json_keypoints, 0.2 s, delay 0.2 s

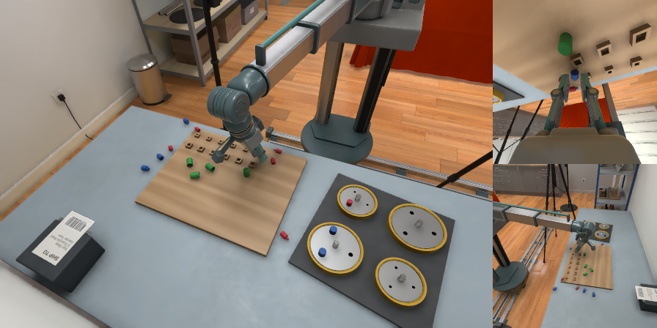R 875 -134 50, -30 15 -94, -43 -90 0, 20. Base. Camera 1369 97 633, -58 -32 -75, -41 91 -7
{"arm": {"points": [911.2, -151.6, 163.2, 883.4, -116.1, 50.2, 866.3, -151.9, 50.1]}, "base": [0.0, 0.0, 0.000]}

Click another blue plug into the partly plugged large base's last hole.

{"arm": {"points": [910.9, -151.6, 145.8, 883.1, -116.1, 32.8, 866.1, -151.8, 32.7]}, "base": [0.0, 0.2, 0.000]}
